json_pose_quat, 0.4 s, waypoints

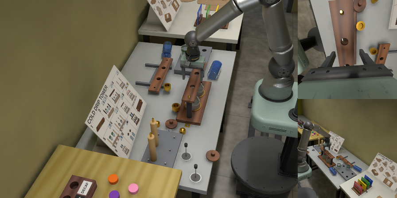R 443 96 185, 0 0 -100, 100 2 0, 77. Camera 178 1348 1217, 28 -69 -67, -95 -30 -8
{"arm": {"position": [0.443, 0.096, 0.185], "rotation": [0.002, -0.699, -0.715, -0.001], "gripper": 0.077}}

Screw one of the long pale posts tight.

{"arm": {"position": [0.484, 0.223, 0.232], "rotation": [0.001, -0.667, -0.745, 0.000], "gripper": 0.052}}
